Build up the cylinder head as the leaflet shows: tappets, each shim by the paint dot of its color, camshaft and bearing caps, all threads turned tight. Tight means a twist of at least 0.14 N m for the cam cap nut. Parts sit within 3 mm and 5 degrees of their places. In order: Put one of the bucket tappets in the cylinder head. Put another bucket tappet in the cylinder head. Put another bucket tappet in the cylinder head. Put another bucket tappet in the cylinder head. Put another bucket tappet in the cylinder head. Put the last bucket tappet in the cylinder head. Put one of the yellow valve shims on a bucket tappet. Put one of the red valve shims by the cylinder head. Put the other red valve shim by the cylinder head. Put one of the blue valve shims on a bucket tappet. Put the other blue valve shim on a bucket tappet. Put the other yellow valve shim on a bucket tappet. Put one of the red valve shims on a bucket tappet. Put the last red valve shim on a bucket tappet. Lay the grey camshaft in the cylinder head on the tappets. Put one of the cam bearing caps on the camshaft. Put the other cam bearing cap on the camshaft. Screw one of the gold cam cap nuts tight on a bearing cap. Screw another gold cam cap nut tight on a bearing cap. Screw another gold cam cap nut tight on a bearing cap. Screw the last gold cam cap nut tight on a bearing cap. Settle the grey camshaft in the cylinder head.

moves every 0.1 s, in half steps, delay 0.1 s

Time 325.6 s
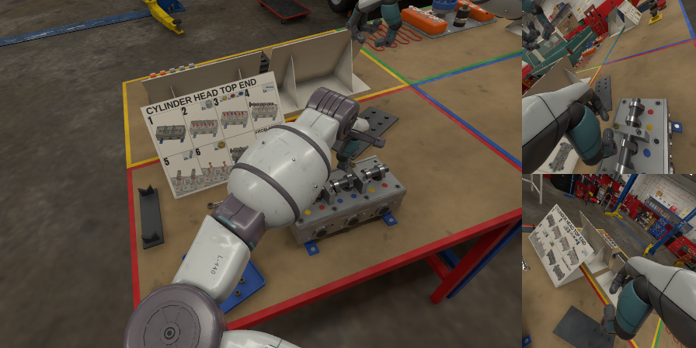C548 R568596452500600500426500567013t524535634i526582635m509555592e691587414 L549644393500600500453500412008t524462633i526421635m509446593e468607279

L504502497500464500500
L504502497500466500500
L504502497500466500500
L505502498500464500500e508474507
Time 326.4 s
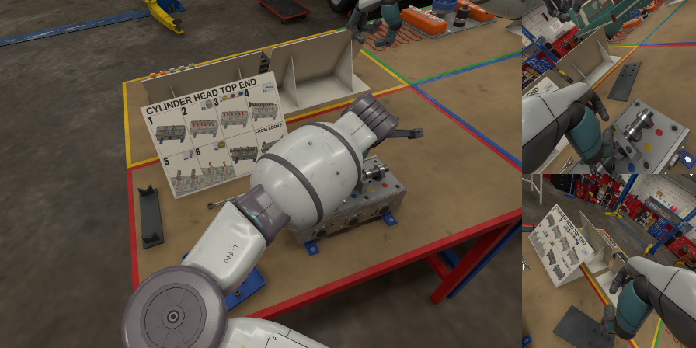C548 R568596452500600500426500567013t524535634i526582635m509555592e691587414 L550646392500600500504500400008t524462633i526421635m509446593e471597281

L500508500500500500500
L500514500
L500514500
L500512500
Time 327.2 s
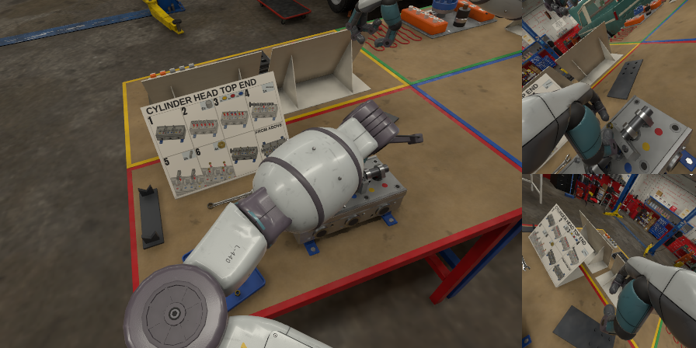C548 R568596452500600500426500567013t524535634i526582635m509555592e691587414 L550649392500600500504500400008t524462633i526421635m509446593e471598281

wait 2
L502498501500502500500t500497500i500503500
L502496501500504500500t500495500i500505500
L502498501500504500500
L500500500500504500500i501505500
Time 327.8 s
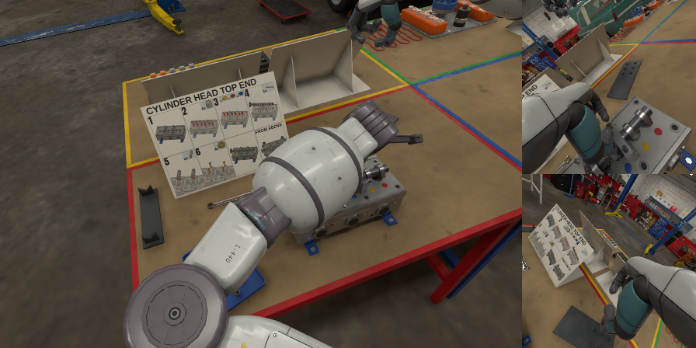C548 R568596452500600500426500567013t524535634i526582635m509555592e691587414 L550649392500600500502500400003t524458633i527425635m509446593e471598281

L500500500500504500500t501502500i501505500
L500500500500504500500i501505500
L500500500500504500500i500502500
L500502500500504500500t500496498i500503498m500500499
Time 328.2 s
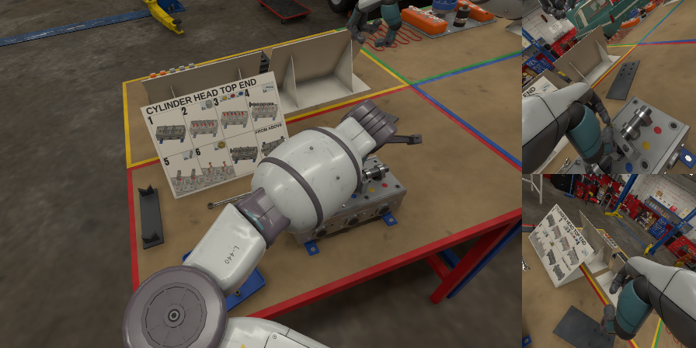C548 R568596452500600500426500567013t524535634i526582635m509555592e691587414 L550649392500600500499500400001t524459633i527429636m509446593e470599281

L500502500500504500500t500496499i500502498m500500498
L501500498500504500500t500495499i500503499m500500497
L500500500500504500500m500500497
L500502500500504500500t500495498i501504498m500500497
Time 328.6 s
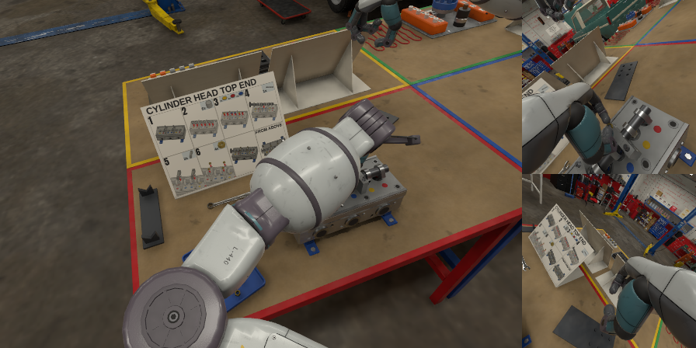C548 R568596452500600500426500567013t524535634i526582635m509555592e691587414 L551649392500600500496500400000t524458633i527429635m509446590e470599281

L500502500500504500500t500494498i501505498
L500502500500504500500i501506497m500500498
L500502500500504500500t501493497
L500502500500504500500i501507497
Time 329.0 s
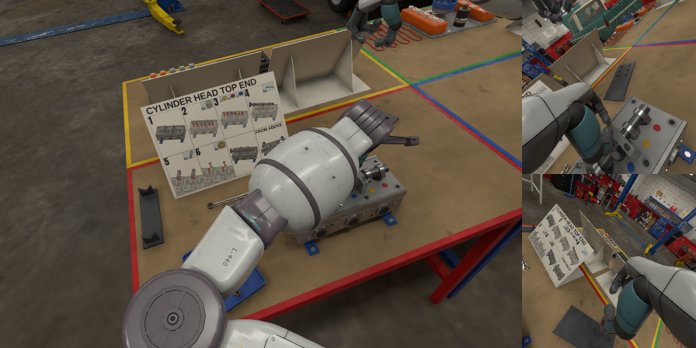C548 R568596452500600500426500567013t524535634i526582635m509555592e691587414 L551649392500600500493500400000t524458633i527429635m509446588e470600280

L500502500500506500500
Lt501491496i501508496m500500499
L500502500500504500500
L500502500500504500500t502490496i502509496m500500498
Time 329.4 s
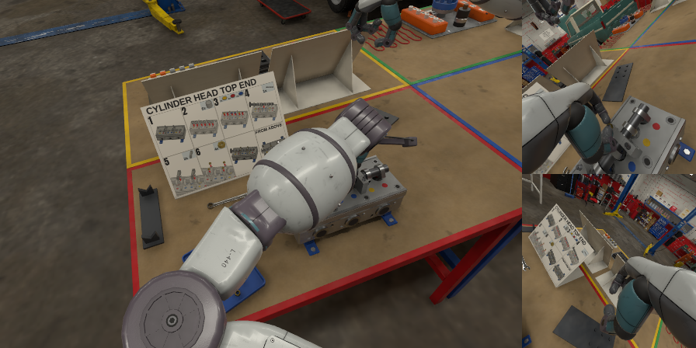C548 R568596452500600500426500567013t524535634i526582635m509555592e691587414 L551649392500600500490500401000t524458633i527429635m509446587e470600280

L500502500500504500500
L500502500500504500500t502489495i502510495m500500498
L500502500500504500500
L500502500500504500500t502488494i502511494
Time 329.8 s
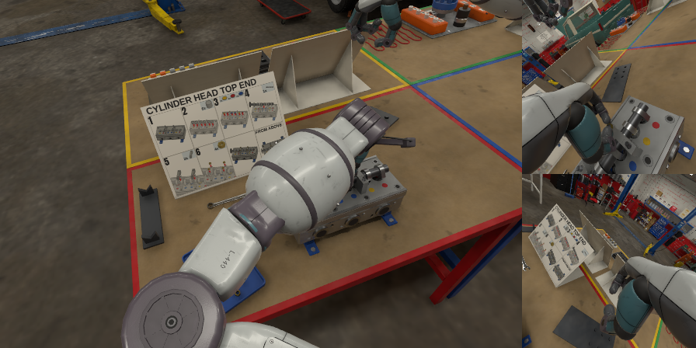C548 R568596452500600500426500567013t524535634i526582635m509555592e691587414 L551649392500600500487500401000t524457633i527429636m509446585e469601280

L499502502500504500500
L499502502500504500500
L500502500500504500500t503486493i502512493m500499499
L500502500500504500500
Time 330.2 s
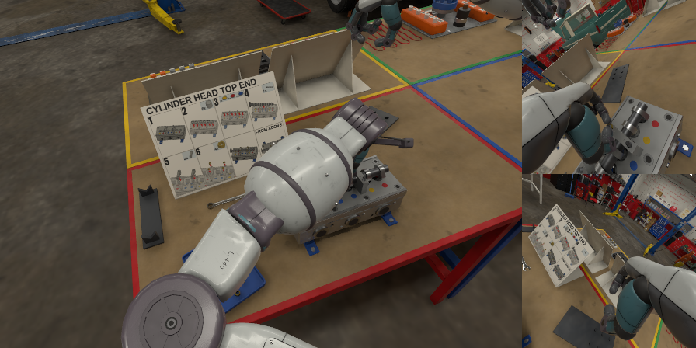C548 R568596452500600500426500567013t524535634i526582635m509555592e691587414 L551649392500600500484500401000t523457633i528430636m509446584e469601280

L500502500500504500500i502513493m500500498
L499502502500504500500t504485492i501514492
L500502500500504500500
L500502500500504500500t505484492m500500499
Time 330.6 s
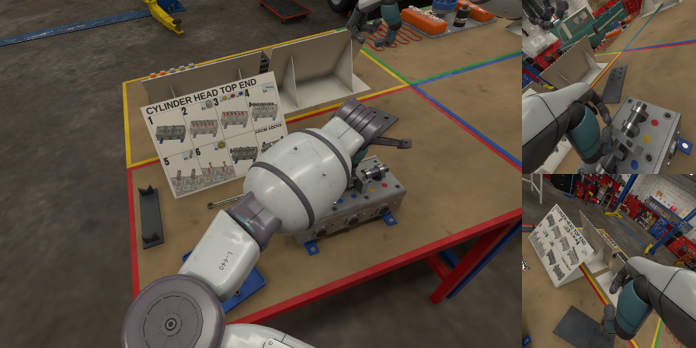C548 R568596452500600500426500567013t524535634i526582635m509555592e691587414 L551649392500600500481500402000t522457633i529430635m509445582e469602280

L500502500500504500500
L500502500500504500500t505482491i503514492m500499499
L500502500500504500500
L500502500500504500500t505481490i503515491m500500499
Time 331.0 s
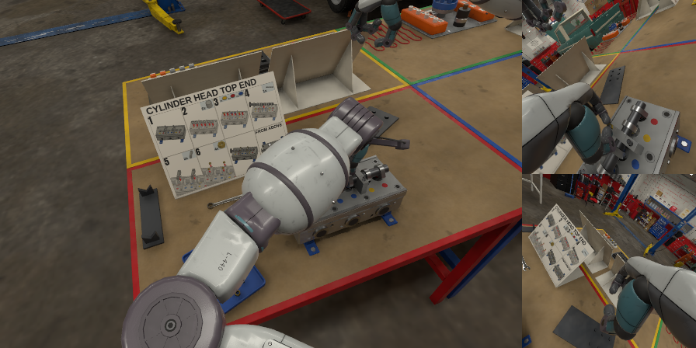C548 R568596452500600500426500567013t524535634i526582635m509555592e691587414 L551649392500600500478500403000t523457634i527430635m509445581e469603279

L500502500500504500500
L500502500500504500500t505481489i502517490m500500499
hold
Lt506480488i501518489m500499499
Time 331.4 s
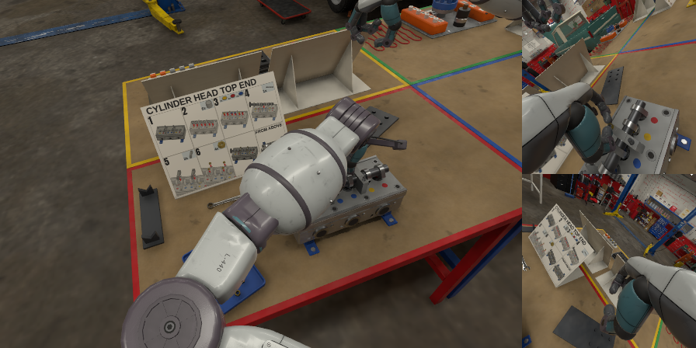C548 R568596452500600500426500567013t524535634i526582635m509555592e691587414 L550649392500600500475500403000t523456634i531430635m509445581e469603279

hold
hold
L502502501500510500500
L502502501500520500500e500502500
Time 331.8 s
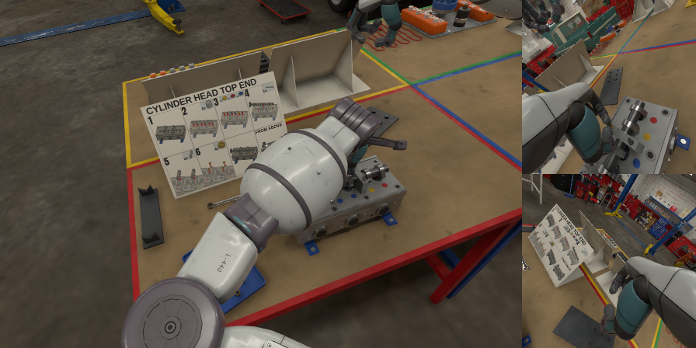C548 R568596452500600500426500567013t524535634i526582635m509555592e691587414 L551649392500600500474500404000t523457634i527430635m509444580e469604279

L502502501500522500500
L500502500500522500500
L500502500500522500500t505481489i503516491m500500499
L502502501500522500500t506480488i504517490
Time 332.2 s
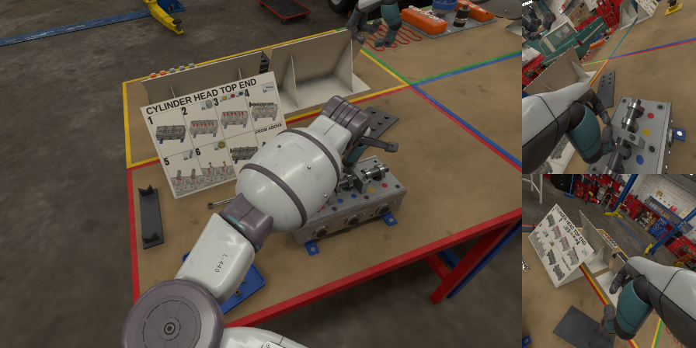C548 R568596452500600500426500567013t524535634i526582635m509555592e691587414 L551649392500600500458500409000t523457634i527430636m509444580e468605279

L502502501500522500500
L503502499500522500500
L502502501500522500500
L501502498498522499500
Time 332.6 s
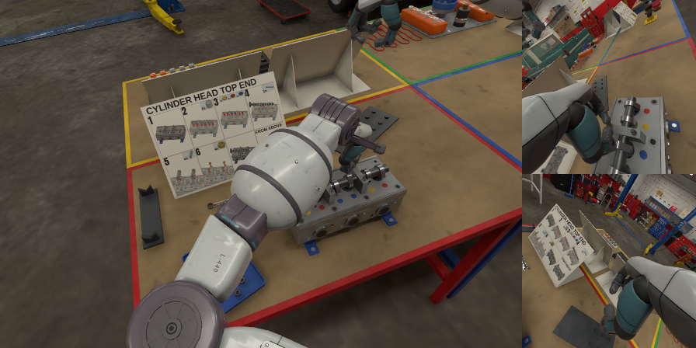C548 R568596452500600500426500567013t524535634i526582635m509555592e691587414 L551649393500600500445500416000t524457634i527430636m509444579e468608280

L501502498498522499500
L501502498500520500500
L501502498500512500500
hold
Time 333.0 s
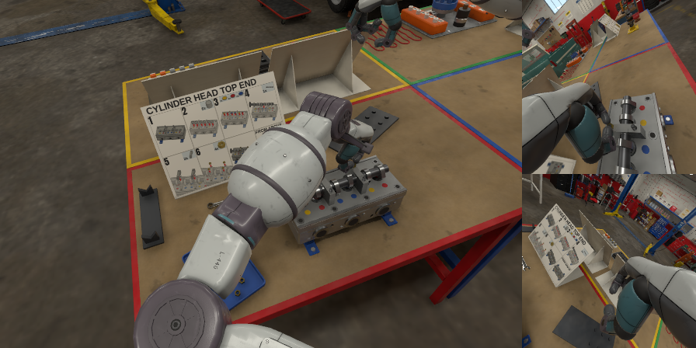C548 R568596452500600500426500567013t524535634i526582635m509555592e691587414 L551649393500600500433500426000t524457634i527430636m509444579e468612282

hold
L501502498500510500500e501500503
L503502499500518500500
L503502499499522502500
